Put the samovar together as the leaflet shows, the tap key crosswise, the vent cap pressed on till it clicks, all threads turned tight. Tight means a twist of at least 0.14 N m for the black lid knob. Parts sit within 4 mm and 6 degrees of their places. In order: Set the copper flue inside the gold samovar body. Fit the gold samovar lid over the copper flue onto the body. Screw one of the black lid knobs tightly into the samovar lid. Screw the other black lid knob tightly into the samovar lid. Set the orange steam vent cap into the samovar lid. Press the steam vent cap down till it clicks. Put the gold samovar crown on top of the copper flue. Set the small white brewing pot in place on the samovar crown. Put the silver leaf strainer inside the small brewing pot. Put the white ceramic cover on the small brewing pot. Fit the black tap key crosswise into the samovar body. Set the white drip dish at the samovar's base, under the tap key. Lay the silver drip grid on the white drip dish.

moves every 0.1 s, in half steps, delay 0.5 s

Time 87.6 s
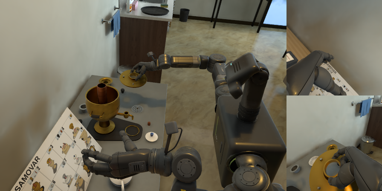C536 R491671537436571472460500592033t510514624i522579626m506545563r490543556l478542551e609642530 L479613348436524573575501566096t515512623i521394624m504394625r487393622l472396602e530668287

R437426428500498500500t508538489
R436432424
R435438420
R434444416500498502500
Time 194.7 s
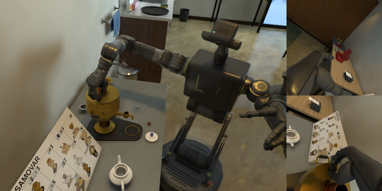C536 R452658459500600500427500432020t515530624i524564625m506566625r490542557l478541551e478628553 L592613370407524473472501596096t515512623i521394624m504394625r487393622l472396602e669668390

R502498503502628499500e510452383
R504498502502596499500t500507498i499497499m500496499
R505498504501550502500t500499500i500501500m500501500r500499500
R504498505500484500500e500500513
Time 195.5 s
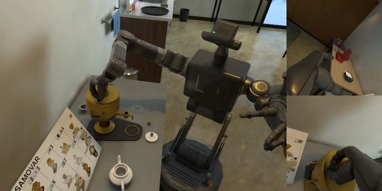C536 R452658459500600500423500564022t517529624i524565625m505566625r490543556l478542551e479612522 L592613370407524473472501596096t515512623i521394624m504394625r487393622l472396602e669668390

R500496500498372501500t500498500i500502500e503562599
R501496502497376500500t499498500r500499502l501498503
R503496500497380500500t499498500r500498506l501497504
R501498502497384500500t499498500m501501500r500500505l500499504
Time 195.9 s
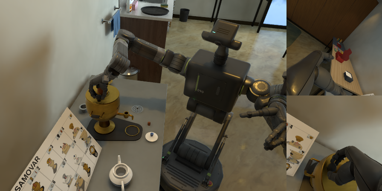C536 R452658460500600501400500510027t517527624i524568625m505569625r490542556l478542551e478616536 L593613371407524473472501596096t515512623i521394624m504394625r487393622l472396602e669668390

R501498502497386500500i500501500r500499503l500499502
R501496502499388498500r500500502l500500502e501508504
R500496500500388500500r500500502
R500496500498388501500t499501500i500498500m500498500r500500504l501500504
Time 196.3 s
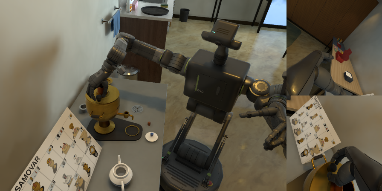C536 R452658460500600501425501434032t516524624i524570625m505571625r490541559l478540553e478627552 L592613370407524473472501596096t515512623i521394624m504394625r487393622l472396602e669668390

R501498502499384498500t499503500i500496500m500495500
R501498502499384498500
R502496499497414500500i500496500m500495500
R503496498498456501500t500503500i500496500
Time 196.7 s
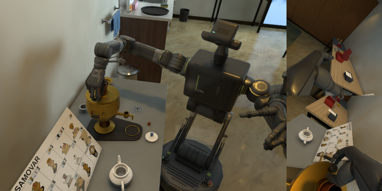C536 R452658460500600501488501401033t516524624i524571625m506571625r490541562l478539556e478630554 L592613370407524473472501596096t515512623i521394624m504394625r487393622l472396602e669668390

Ri499499500m500499500
Rt500511498i499497499m500496498r500500498l500500498
Rt501518495i499494498m499492497r500500497
R503498500500522500500t501518494i499493498m499491496l501500497
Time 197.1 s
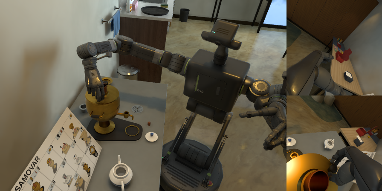C536 R452658460501600500555500416026t515526624i524567625m506566625r490540566l479539559e475627541 L592613370407524473472501596096t515512623i521394624m504394625r487393622l472396602e669668390

R503498500500562500500t501519494i499491498m499488496r500500497
R502498503500598500500r500500497l501501498
R502496503500614500500m500488496l501500498
R501498502500612500500r500500497l500500498
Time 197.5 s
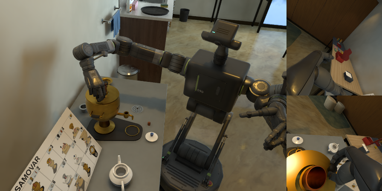C536 R452658460500600500559500419022t516529624i523564625m506566625r490540564l478539558e475626540 L592613370407524473472501596096t515512623i521394624m504394625r487393622l472396602e669668390

R503498500498612501500t502517495i499493498l500500498e513506536
R503498500498610501500t502514496i499495498m500491497r500501497l500500498
R503498500500612500500t502513496m500492497l500501498
R503498500502616499500t502511497i499496499m500493497r500501498l500501498
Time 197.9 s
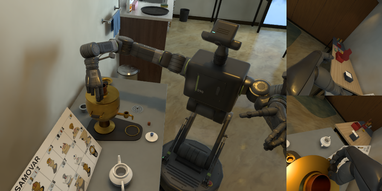C536 R452658460500600500511500401020t515529624i524563625m506565625r490540561l479540555e477630551 L592613370407524473472501596096t515512623i521394624m504394625r487393622l472396602e669668390

R503498500502620499500m500491497e491454446
R501498502500624500500t502513496i499494498m500489496r500501499l500501499
R502498503501628502500t501515496i499493498
R502498503503628500500t501514496r499501499e498438393
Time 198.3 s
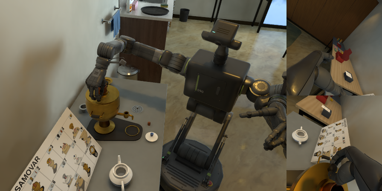C536 R452658459500600500443500418020t515529624i524563625m506566625r490541558l479540553e479630555 L592613370407524473472501596096t515512623i521394624m504394625r487393622l472396602e669668390

R502498503502630499500r499501499
R505498504502630499500m499490496e512446385
R505498504503600500500t500507498i499497499m500495498e514460411
R505498504503556500500t499500500i500501500m500501500r501500500
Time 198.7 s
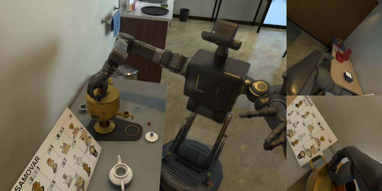C536 R452658459500600499401500483020t516529624i524564625m506566625r490542557l478541551e477621543 L592613370407524473472501596096t515512623i521394624m504394625r487393622l472396602e669668390

R504498505502490499500t499499500
R502498506500430497500t499498500i500501500m500502500e494512558
R501498504499390498500t500498500i500502500m500502500
R502498503499376498500t500497500i500503500m500504500
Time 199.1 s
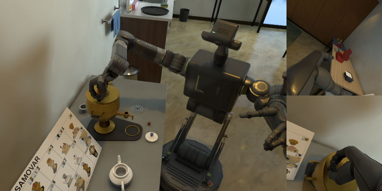C536 R452658459499600500419500558021t517529624i524564625m506565625r490543556l478542551e478612523 L592613370407524473472501596096t515512623i521394624m504394625r487393622l472396602e669668390

R503498500500372500500t500497500i500503500e498556608
R502498499500372500500t500498500
R500498500498374501500m500501500r500499502l500499501
R501498502497380500500t499499500i500501500r499499504l501498503
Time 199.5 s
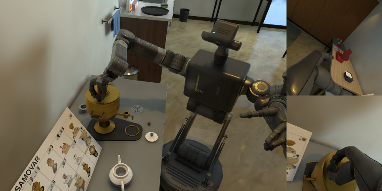C536 R452658460500600500405500532026t516526624i524566625m506568625r491542556l478542551e478613531 L593613370407524473472501596096t515512623i521394624m504394625r487393622l472396602e669668390

R501496502497382500500i499502500l501498506
R501496502499386498500t499498500r500499507e506522528
R501496502498388501500r500499505
R501496502497390500500r500499505l500500502
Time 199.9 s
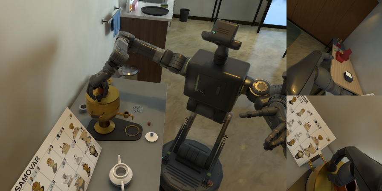C536 R452658459500600501412501452031t516524624i524569625m506571625r491542556l478541551e478624549 L592613370407524473472501596096t515512623i521394624m504394625r487393622l472396602e669668390

R500498500498390501500t499501500i500499500m500498500l500500503
R498498501500384500500t498503500i500496500m500495500
R501498502499380498500m500495500l500500501
R503496500499408498500t500503500i500496500m500495500
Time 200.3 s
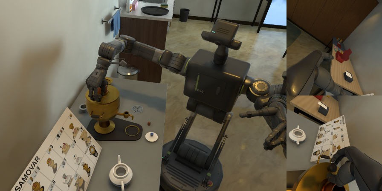C536 R452658460500600501469501405033t516523624i523571625m507571625r490540563l479539557e479630555 L592613370407524473472501596096t515512623i521394624m504394625r487393622l472396602e669668390

R504498499497454500500t500500501i500496500
Rt501505499i500498500m500497499r500500499
R504496502t501514496i499495498m499494497r500500497l501500497
Rt502521494i499493498m499491496
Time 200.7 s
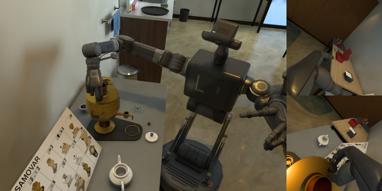C536 R452658460500600501541501409027t515526624i523568625m506567625r490540566l479539560e476627545 L592613370407524473472501596096t515512623i521394624m504394625r487393622l472396602e669668390

Rt501518495i499494498r500500497
Rt501518495i499493499m500488496r500500497l501500498
Ri499493498m500487495l501500498
R503496500501516502500t500512497i500496499m500490497r500500497l500500498
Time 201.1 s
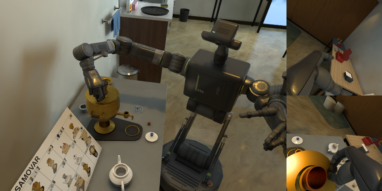C536 R452658460500600499559499419023t515527624i523564625m506565625r490540565l479539559e475627540 L592613370407524473472501596096t515512623i521394624m504394625r487393622l472396602e669668390

R501498502501558502500t500511497i500497499m500491497r500500497l500500498
R502498503501594502500t500511497i500498499m500492497l500500498
R502498503500612500500t500510497r500501497l500501498
R504498502499612498500t500511497l500501498
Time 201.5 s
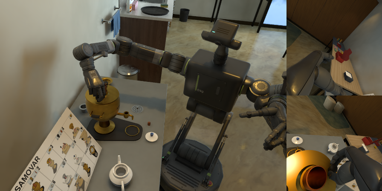C536 R452658460500600499559499419020t516529624i523562625m506565625r490540561l479539555e475627540 L592613370407524473472501596096t515512623i521394624m504394625r487393622l472396602e669668390

R503498500498612501500t501513497m499491497e513506536
R503498500498612501500t502516496i499495499m499489496r500501499l500501499
R503498500500612500500
R501498502500614500500t501515496r499502499l500501499
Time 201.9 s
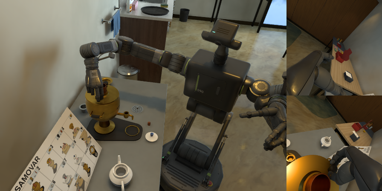C536 R452658460500600501513501401021t515528624i523562624m506565625r490540558l479540553e477630550 L592613370407524473472501596096t515512623i521394624m504394625r487393622l472396602e669668390

R502498503503620500500t501512497i499495499m500490497e492456451
R502498503501624502500t500510497i500496499m500491497
R502498503503628500500t500507498i500497499m500492497
R501498504503628500500t499505498i500498499m500493497e497438398
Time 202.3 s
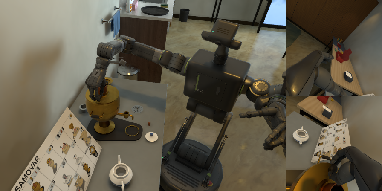C536 R452658459500600500444500417020t515530624i523563625m506566626r490541557l478541551e479630555 L592613370407524473472501596096t515512623i521394624m504394625r487393622l472396602e669668390

R502498506502630499500t499504499m500494498r500501500
R504498505503630500500t499505499m500492497e508452387
R505498504503604500500t499503500i499499500m500496499e512464407
R504498502503562500500t500501500i500499500m500501500r500499500
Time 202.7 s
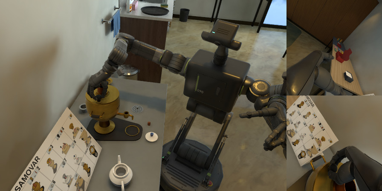C536 R452658459500600499402500481021t516529624i524563625m506566626r490542556l478542551e477622543 L592613370407524473472501596096t515512623i521394624m504394625r487393622l472396602e669668390

R502498503500502500500t501500500i500500499m500502501
R502498503500444500500t501499499i500500499m500503500
R501498504500404500500t501498500i500501500m500503500e494518581
R502498503500388500500t500498500i500502501m500504500
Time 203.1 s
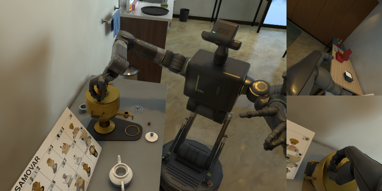C536 R452658459500600500418500557022t515528624i524565625m506565625r490543556l478542551e478612524 L592613370407524473472501596096t515512623i521394624m504394625r487393622l472396602e669668390

R501498502500386500500t500497500i500503500m500504500
R502498499500388500500
R500496500500388500500
R501498502500388500500i500501500r500499504l500499504e508552575
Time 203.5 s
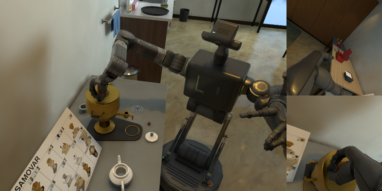C536 R452658460500600500408500538026t516526624i524566625m506568626r490542556l478542551e478613529 L592613370407524473472501596096t515512623i521394624m504394625r487393622l472396602e669668390

R502498503498388501500t499499501i500501501l500499503
R502498503497388500500i500502501r500499507l501498506
R501496502499388498500t499499500r500499505l500500503
R500496500499388498500r500499504l500500503
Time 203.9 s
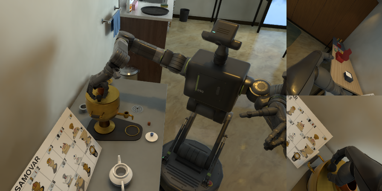C536 R452658459500600501406501466032t516524624i524569625m506572626r490542556l478542551e477623546 L592613370407524473472501596096t515512623i521394624m504394625r487393622l472396602e669668390

R500498500500388500500r500500502l500500502
R501498502498388501500r500500502e491484466
R501498502500386500500
R501496502500386500500l501500501
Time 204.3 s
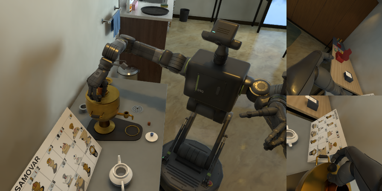C536 R452659460500600501452501412034t515522625i524571625m506572626r490541563l478540556e479630555 L592613370407524473472501596096t515512623i521394624m504394625r487393622l472396602e669668390

R503498500497408500500
R504498499497448500500
Rl500499501
hold
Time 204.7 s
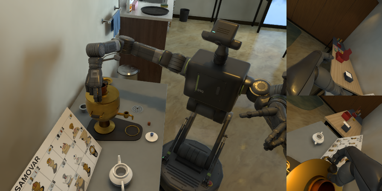C536 R452658460500600501523501403034t515523624i524571626m506572626r490540565l478540558e477628549 L592613370407524473472501596096t515512623i521394624m504394625r487393622l472396602e669668390

hold
Rt500502500i499497500m500496500
Rt500505500i499494500m500494500
Rm500494500
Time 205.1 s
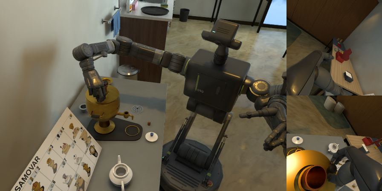C536 R452659459501600500560499420034t515522624i524571626m506572626r490540566l479540559e475626540 L592613370407524473472501596096t515512623i521394624m504394625r487393622l472396602e669668390

Rt500499500i500494500m500494500
Ri500494500m500494500
Rt500498500i500494500m500497500
Ri500494500m500500499
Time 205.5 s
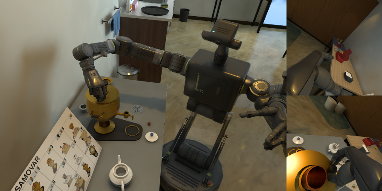C536 R452658460500600500560499420030t515524624i524569626m506569626r490540566l478539560e475626540 L592613370407524473472501596096t515512623i521394624m504394625r487393622l472396602e669668390

Rt500501500i500498500m500498499
Rt500506499i500497498m500495498r500500499l500500499
Ri500498499r500500497l501501498
R501498502500508500500i500497499l501500497
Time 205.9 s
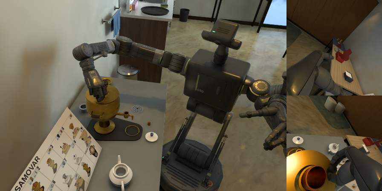C536 R452658459500600500560499420025t515523624i523561626m506563626r490540566l478539560e475626540 L592613370407524473472501596096t515512623i521394624m504394625r487393622l472396602e669668390

R501498502501546502500r500500497l501500497e509502541
R501498502501588502500r500501498l500500498
R502498503500612500500t501505499r500501498
R502498503499616498500t502506499i499498499m499495498r500501498l500501499
R501498504498614501500r500501498l500501498
R500498503498612501500m499492498r500501498
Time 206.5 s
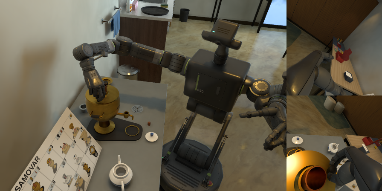C536 R452658459500600500552500415022t514524624i524559625m507562625r490540563l479539557e476626542 L592613370407524473472501596096t515512623i521394624m504394625r487393622l472396602e669668390

R500498503500614500500t500503500r500501498l500501498e504488505
R501498504500614500500
R502498506501618502500
R502500506501624502500e494442436
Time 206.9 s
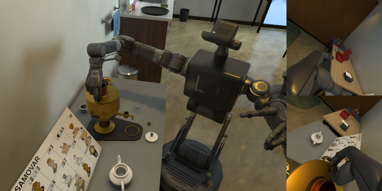C536 R453658459500600500483500401020t516527624i524559625m506565626r490541561l479540555e478630554 L593613370407524473472501596096t515512623i521394624m504394625r487393622l472396602e669668390

R501500507503628500500t499502499
R501500507503628500500
R503500508502630499500t498502499m500491496e502440389
R505498506502630499500
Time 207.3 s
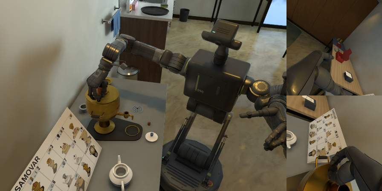C536 R452658459500600499421500438020t516528624i524560625m506566627r490542559l478541553e478627552 L592613370407524473472501596096t515512623i521394624m504394625r487393622l472396602e669668390

R505498504503616500500t499503499i499497499m500495498
R506498501503574500500t501502500i500499500m500501501
R504498499503522500500t503501500i500501500m500504502
R504498502502470499500t503500500i500501500m500504501
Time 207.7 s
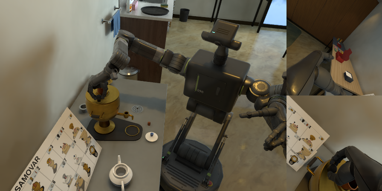C536 R452658459500600499401500516021t516526624i524561626m506564626r490542559l478541553e478615535 L592613370407524473472501596096t515512623i521394624m504394625r487393622l472396602e669668390

R502498503500436500500t502499500i500501500m500504501
R502498503500418500500t501498500i500502500m500504500e496516569
R501498502500414500500t500495500i499508499m500508499r500500502l500500501
R501498502500414500500t499496500i499509499m500506499r500498503l501498503
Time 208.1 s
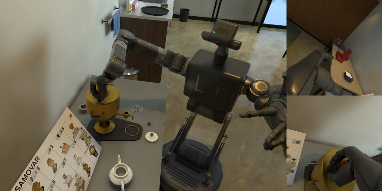C536 R452658459500600500423500564024t514525624i525563626m506564626r490542559l478541553e479611522 L592613370407524473472501596096t515512623i521394624m504394625r487393622l472396602e669668390

R501498502500424500500t499498500i499507499m500503499r500498504
R501498502498452501500t499501500i500502500r500498503l500500502
Ri500499500r500499503l500500502
hold
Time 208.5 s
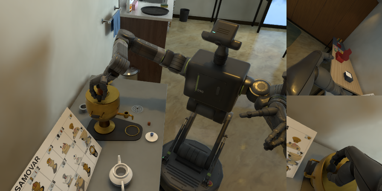C536 R452658460500600500402500522030t516523624i525567626m506569627r490542559l478541553e478614533 L593613370407524473472501596096t515512623i521394624m504394625r487393622l472396602e669668390

Rr500500502l500500502
Rm500498499r500501502l500500502
Rt500504500i500496500m500494499
R502496503
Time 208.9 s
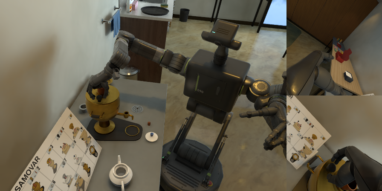C536 R452659460500600500401500487036t515522624i524573625m506572626r490540563l478540556e477619542 L592613370407524473472501596096t515512623i521394624m504394625r487393622l472396602e669668390

Ri500496500m500495500
Rt500503500i500496500m500496500
Rt500503500i500496500m500496500
R501498502t500503500i500496500m500496500
Rt500501500i500499500m500499500
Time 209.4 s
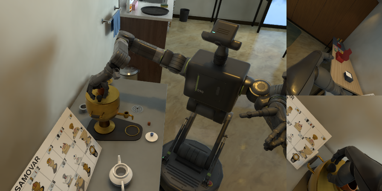C536 R452658460500600500401500487031t515524624i524570625m506569625r490540566l478540559e477619542 L592613370407524473472501596096t515512623i521394624m504394625r487393622l472396602e669668390

Rt501514496i499494498m500494497r500500498l500500499
Rt502526491i498488496m499489495r500500497l500500497
Rt503533487i498485495m499486493l501500497
Rt503531488i498485495r500500497
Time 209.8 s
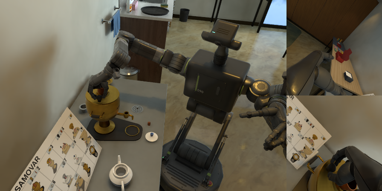C536 R452658460500600500401500487023t515526624i524565626m506564625r490540566l478540559e477619542 L592613370407524473472501596096t515512623i521394624m504394625r487393622l472396602e669668390

Rt503531488i498483495m500486494r500500497l501501498
R501496502500504500500i497483494l500500498
R501496502500510500500t503531487r500500497l500500498
R503498500500514500500l500500498
R503498500500514500500r499500497l500501498e502486486
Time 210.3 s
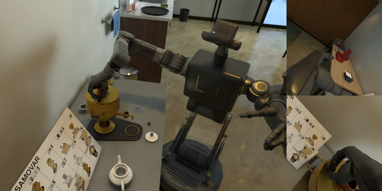C536 R452658460500600500401500487019t515529624i524565625m506562624r491540563l479540556e477619542 L592613370407524473472501596096t515512623i521394624m504394625r487393622l472396602e669668390

R501498502500516500500
R501498502500516500500
R501498502500516500500t506531487r500501499l500501498
R502498503500516500500
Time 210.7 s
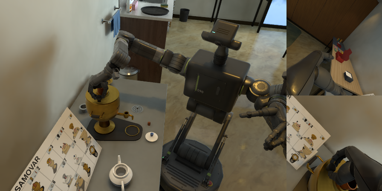C536 R452658460500600500400500493019t514529624i524564625m507562625r491540560l479540554e477619541 L592613370407524473472501596096t515512623i521394624m504394625r487393622l472396602e669668390

R502498503500516500500
R503498500500516500500t507531487m499485493r500501499
R503498500500516500500
R501498502500516500500
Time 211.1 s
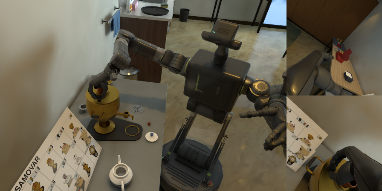C536 R452658460500600500400500503019t513529624i524564625m507563625r490540558l478541552e478617538 L592613370407524473472501596096t515512623i521394624m504394625r487393622l472396602e669668390

R501498502500516500500r500502499
R501498502500518500500
R503498500500518500500
R503498500500516500500
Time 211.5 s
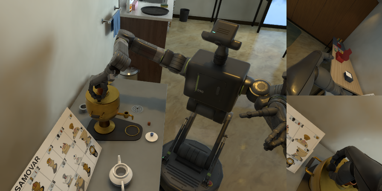C536 R452658460500600500401500513019t513530624i524564625m507563625r490542556l478542551e478616536 L592613370407524473472501596096t515512623i521394624m504394625r487393622l472396602e669668390

R503498500500516500500t509531487
R501498502500516500500
R501498502500516500500e503488485
R501498502500516500500
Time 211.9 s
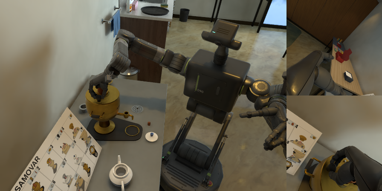C536 R452658460500600500403500524019t513530624i524564625m507563625r490543556l478542551e478615533 L592613370407524473472501596096t515512623i521394624m504394625r487393622l472396602e669668390

R501496502500518500500t511531487
R501498502500518500500
R502498503500518500500
R504498502500516500500
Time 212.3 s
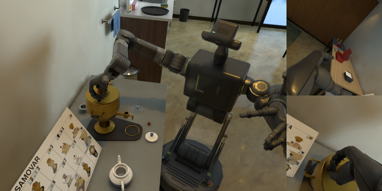C536 R452658460500600500406500533019t512530624i524564625m507563625r490543556l478542551e478614531 L592613370407524473472501596096t515512623i521394624m504394625r487393622l472396602e669668390

R504498502500514500500
hold
hold
Rt509528489m499487495
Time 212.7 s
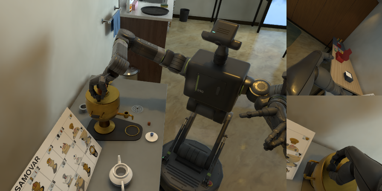C536 R452658460500600500410500543019t513530624i524564625m507563625r490543556l478542551e478612528 L592613370407524473472501596096t515512623i521394624m504394625r487393622l472396602e669668390

R502496499500496500500t504513496i498492498m499494498
R502496499500468500500t500499500i500501500m500501500
R501498502500434500500
R502498503500410500500t500499500i500501500m501502500e497530581
